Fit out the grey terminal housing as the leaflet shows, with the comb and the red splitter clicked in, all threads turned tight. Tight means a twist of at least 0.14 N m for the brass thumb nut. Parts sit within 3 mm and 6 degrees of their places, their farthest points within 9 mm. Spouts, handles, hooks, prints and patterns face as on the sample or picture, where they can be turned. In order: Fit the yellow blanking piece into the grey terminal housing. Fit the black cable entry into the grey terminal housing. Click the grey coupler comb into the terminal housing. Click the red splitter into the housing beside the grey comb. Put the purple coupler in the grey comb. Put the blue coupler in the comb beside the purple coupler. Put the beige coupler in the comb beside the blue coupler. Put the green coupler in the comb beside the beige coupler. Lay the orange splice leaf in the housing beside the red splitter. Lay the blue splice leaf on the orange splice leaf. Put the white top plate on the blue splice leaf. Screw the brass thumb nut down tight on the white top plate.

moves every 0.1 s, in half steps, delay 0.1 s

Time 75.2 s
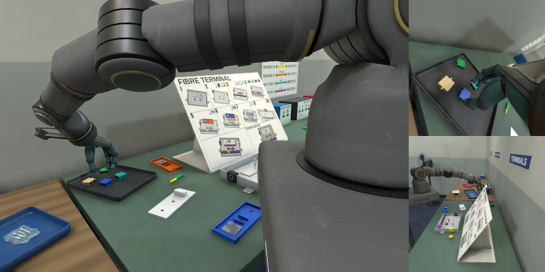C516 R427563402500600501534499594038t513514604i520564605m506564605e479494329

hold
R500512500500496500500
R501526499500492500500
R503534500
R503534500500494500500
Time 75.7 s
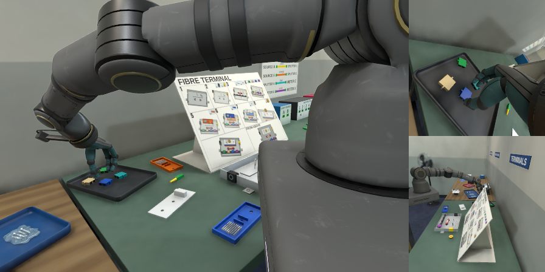C516 R427565402500600501532499595038t513514604i520564605m506564605e479494329

R501530501
R500526500t500503500i500497500m500498500
Rt500505500i500495500m500496500
R500508500t500505500i500494500m500496500
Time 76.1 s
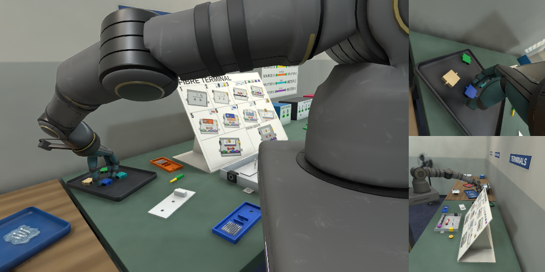C516 R427570402500600501530499595036t513515604i520563605m506564605e479497329

Rt500504500i500494500m500496500
Rt500504500i500494500m500496500
Rt500504500i500494500m500496500
Rt500504500i500494500m500496500
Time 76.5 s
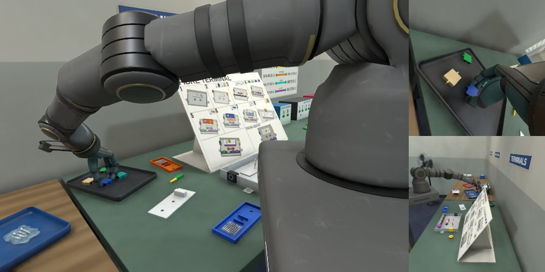C516 R427570402500600501530499595025t513519604i520556606m506559605e479498329

Rt500499500i500499499m500496500
Rm500496500
Rt501505499i499496499m500499500
Rt501513498i499493499m500498499
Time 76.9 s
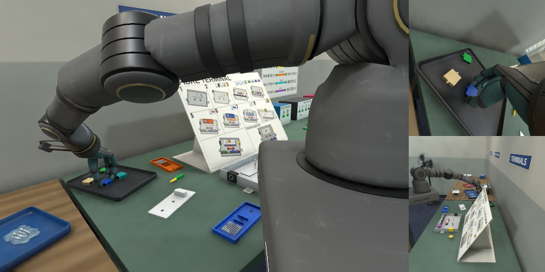C516 R427570402500600501530499595024t512518605i520555605m506555605e479497329

R500496500t502519496i499490498m499496498
R500476500t502519495i499490497m499494497
R503452500i498489497m499493497
R514422500500496500500
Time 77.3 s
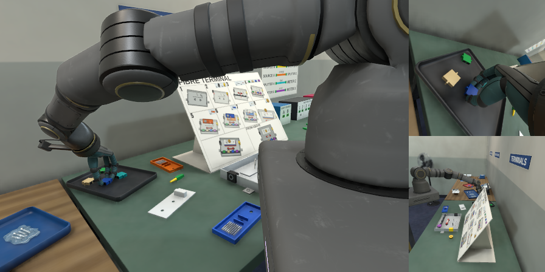C516 R427569402500600501530499595021t512521605i521554606m505555605e479497329

R534408501500492500500i498488497
R569418501500484500500e498406419
R608444501500476500500e507398417
R636470499500470500500e517394430
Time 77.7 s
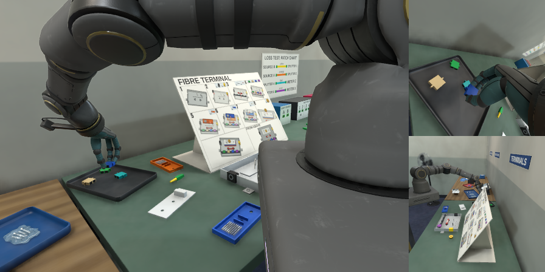C516 R432556402499600501525499597021t512521605i520554606m505555605e478486322

R653488500501468499500e527386458
R660498498501468499500
R661502497501468499500
R661502497500466497500
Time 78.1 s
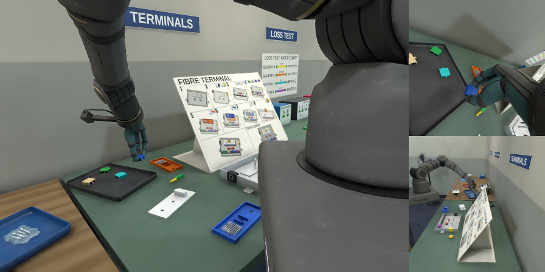C516 R455553402498600501508499600021t512521605i521554606m505555605e481469313

R659502497500466497500
R656502497500466497500
R653500497500466500500
R649496498500464500500
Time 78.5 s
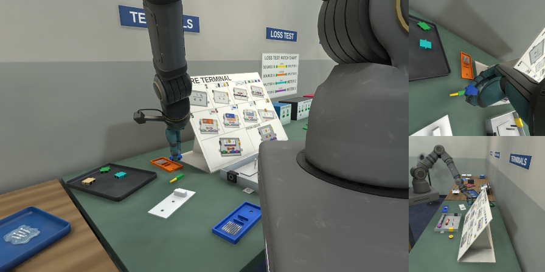C516 R480554402500600501490499600021t512521605i521554606m505555605e493448325

R647494499501464501500
R647494499501464501500
R650496499500464503500
R650498499499466501500e613482556
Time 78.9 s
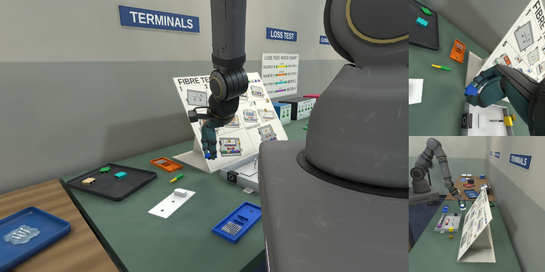C516 R503554402499600502472498596021t512521605i521554606m505555605e513437343

R651498498499466501500e602490547
R651500498499466501500e592500540
R652502495499466501500e585508538
R652508495497464500500e576518544
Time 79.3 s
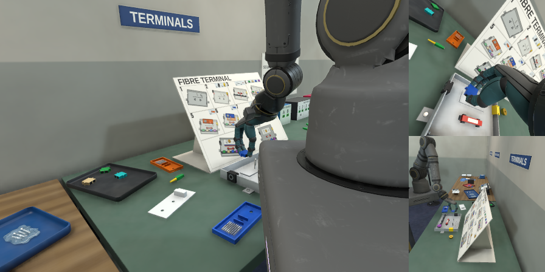C516 R526554402498600502455498589021t512521605i521554606m505555605e530435351

R646516495497466500500
R619536493497472500500t502517495i498488495m500494498
R585554494499480499500
R548556496
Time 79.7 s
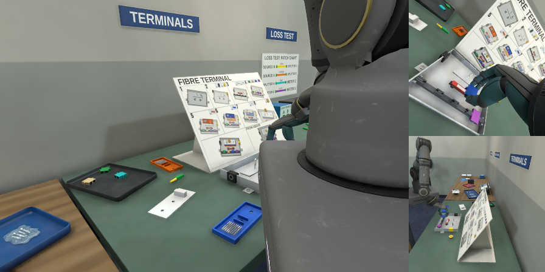C516 R548557401497600500440498580021t512521605i520553606m505555605e541438358

R523548498
R507530499
hold
hold
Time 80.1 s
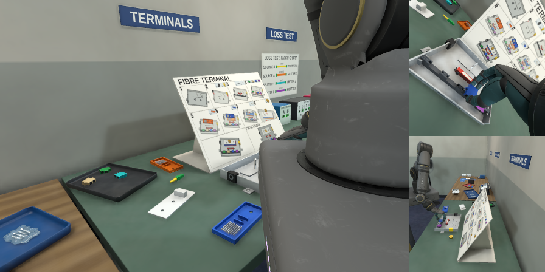C516 R552564401498600500437498578021t512521605i521553605m505555605e544446366

hold
hold
hold
hold
R497500500
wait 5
R499500499499502499500
R497502500496504498500
R497504500494506497500
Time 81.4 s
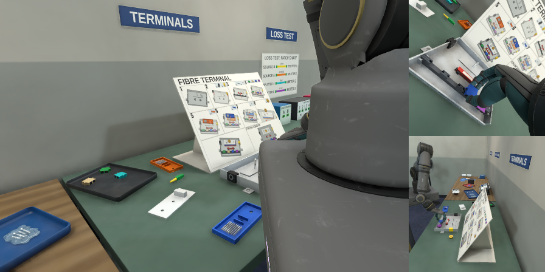C516 R552564401498600500438499578021t512521605i521553605m505555605e544446366

R497506500
R497508500
R500510500
R500512500
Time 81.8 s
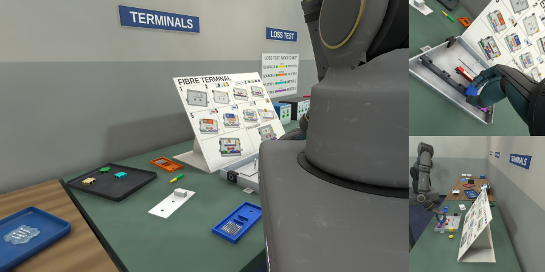C516 R552565400499600498440501580021t512521605i521553605m505555605e543446367

R500514500
R497516500
R497516500t504518495i498488496m500495499
R497512500
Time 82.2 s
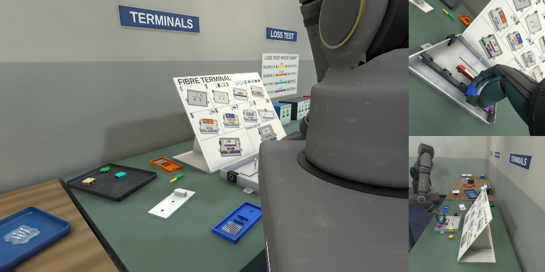C516 R552567400499600498440501580021t512521605i521553605m505555605e543448368

hold
R499508499
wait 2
R499504499t503514497i498491497m500496499
R497500500t501505499i499497499m500499499
Rt500499500i500501500m500501500
Rt500499500i500501500m500501500
R499500499t500498500i500502500m500502500
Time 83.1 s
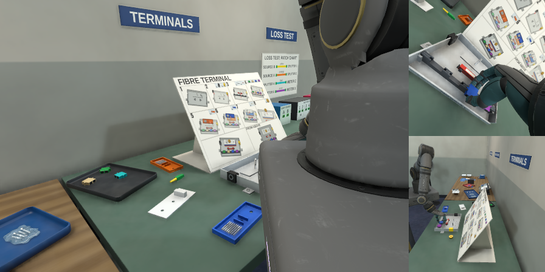C516 R552568401499600498440501580023t512519605i521554605m506556605e543449368

Rt500498500i500502500m500503500
Rt501495500i500507500m500506500
Rt501496500i500508500
Rt501498500i500506500
R499496501
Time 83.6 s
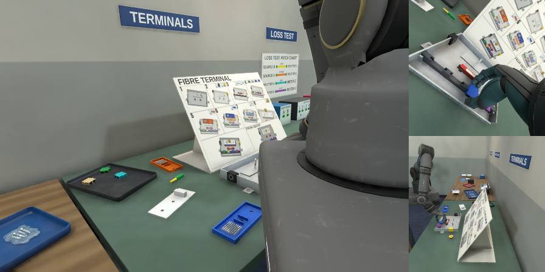C516 R552568400499600498440501580033t512515605i521560605m506561605e544449368

R499478501t500501500
R494454500t500499500i499502500m499502500
R476432501500502500500t500499500
R450422503501506499500
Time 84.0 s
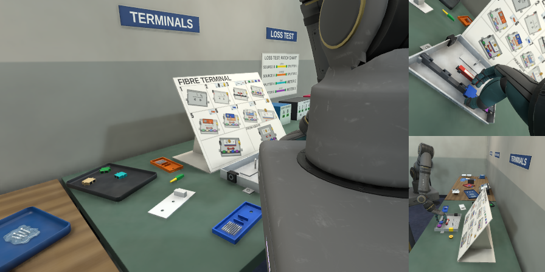C516 R552565401499600498440501580035t512515605i520563605m506563605e543446367

R413436507501510499500
R382456509501512499500
R362478508500514500500
R353490506500514500500
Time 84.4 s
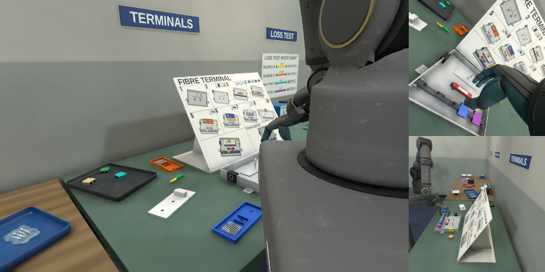C516 R542555402500600499443501582038t512514605i520564605m505564605e539437356

R350496503500512500500
R348498505
R347500503503502500500
R347500503503494500500
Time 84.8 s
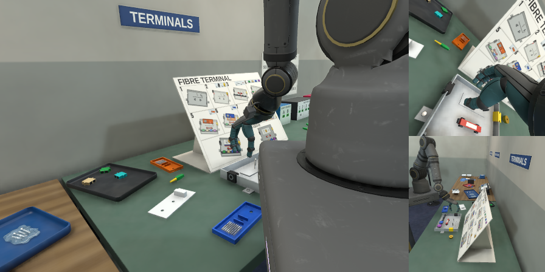C516 R519554403500600499449501586038t512514605i520565605m505564605e529435351

R347500500501488501500
R347500500501482501500
R347500500501476501500
R349500499500470500500
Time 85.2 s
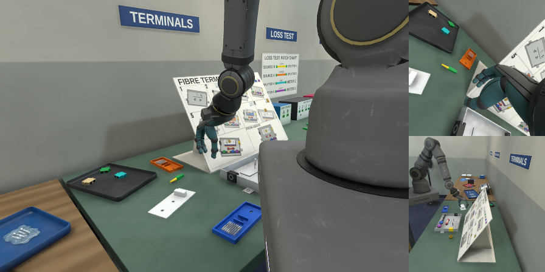C516 R495554404500600500445500583038t512514605i520565605m505564605e520437349

R349498499500466500500
R349498499501464501500
R349498499501464501500
R350500498501464501500
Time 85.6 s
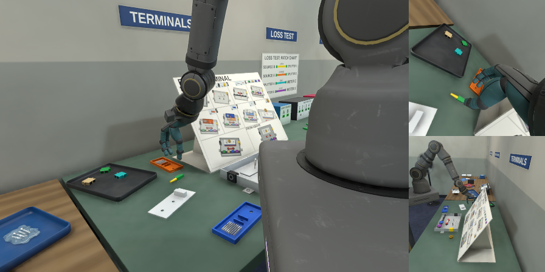C516 R472554404500600500432500573038t512514605i520565605m505564605e514441350

R350500498500464503500
R351500499500464503500
R350498501500464503500
R349498502501466501500
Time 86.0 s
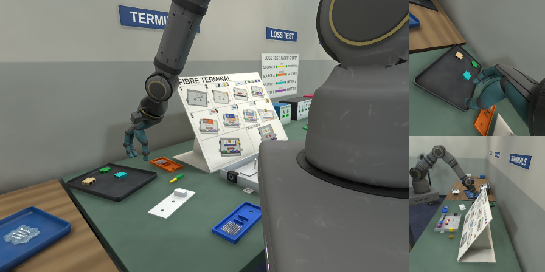C516 R449554403500600500419500558038t512514605i520565605m505564605e512449358

R350500503501466501500
R357508502501468501500
R382524503500472503500
R412542503500478503500
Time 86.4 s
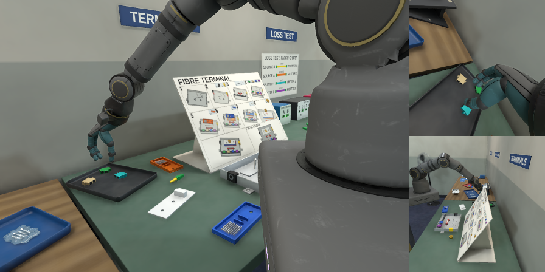C516 R425555403500600500409500542038t512514605i520565605m505564605e510465368

R449550501
R475546499
R490530498
hold
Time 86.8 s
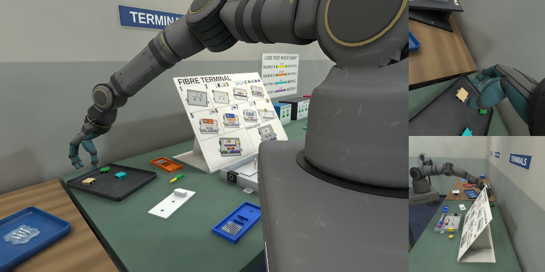C516 R414561404499600500406499533038t512514605i520565605m505564605e505480369

hold
hold
R500500500
hold
hold
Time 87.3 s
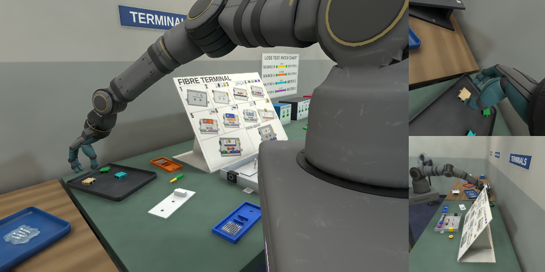C516 R414563404499600500406499533038t512514605i520565605m505564605e504482369

hold
R501512501
R501526501
R501534501
R501534499
R500528500
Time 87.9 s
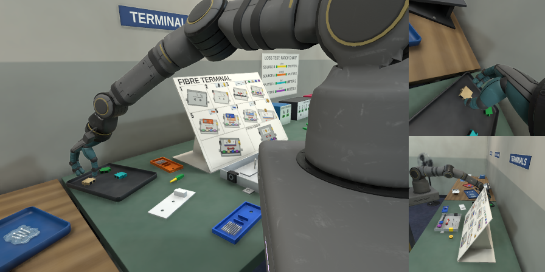C516 R414566404499600500406499533038t512514605i520565605m505564605e504484369

R500526500t500504500i500497500m500498500
Rt500506500i500495500m500496500
R500508500
Rt500505500i500495500m500496500
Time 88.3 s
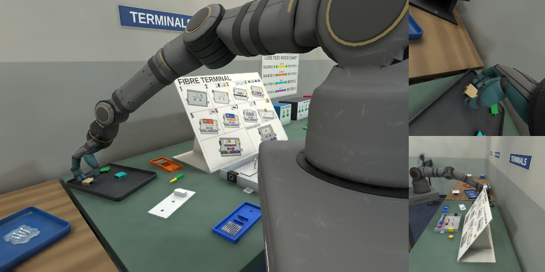C516 R414570404499600500406499533033t512516605i520562605m505563605e503487369

Rt500505500i500495500m500496500
Ri500495500m500496500
Rt500505500i500495500m500496500
Rt500500499i501500500m500496501
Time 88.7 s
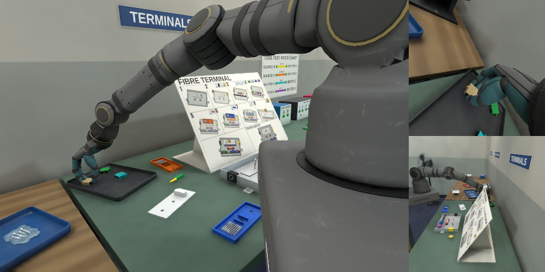C516 R414570404499600500406499533024t512521605i520557606m505558605e503487369

Rt501505499i500498499m500499500
Rt501511497i499495498m500497498
Rt502518495i499492498m500495497
Ri499492498m500494497
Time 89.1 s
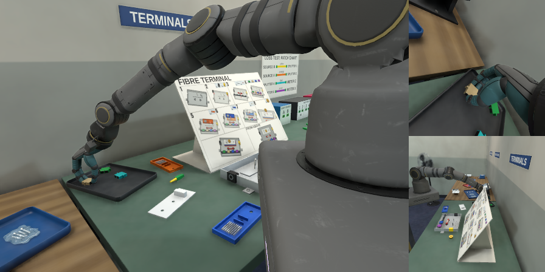C516 R414570404499600500406499533022t513522604i520556605m505557605e503487369

hold
R500486500i499491498m500493498
R500464500
R513442499500502500500
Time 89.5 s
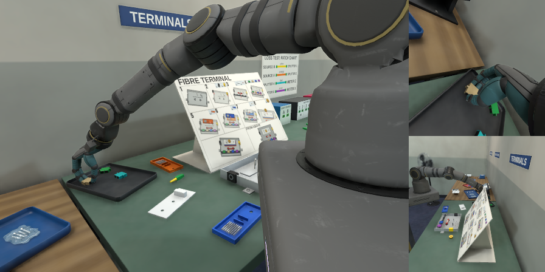C516 R414570404499600500406499533021t513523604i520556605m505557605e503487369

R538426497500506500500
R574432494500512500500
R609450491499520499500
R635474489499524499500
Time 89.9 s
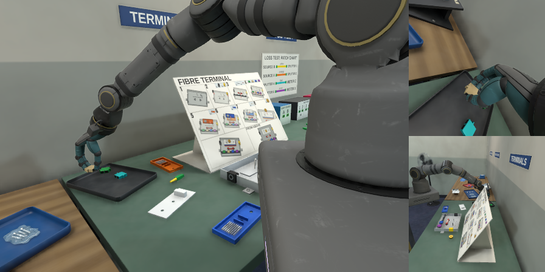C516 R420559403498600501407498536021t513523604i520556605m505557605e507475369

R652490490499526499500
R657498490499528499500
R657498490499528499500
R656498491499528499500e508424438
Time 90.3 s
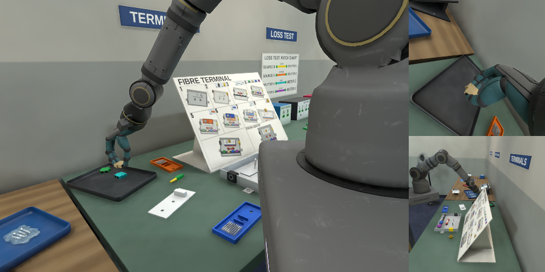C516 R442558401499600501412499548021t513523604i520556605m505557605e512455364

R655498490499528499500e512438445
R655498490499528499500
R653498488499528499500
R652500490499528499500
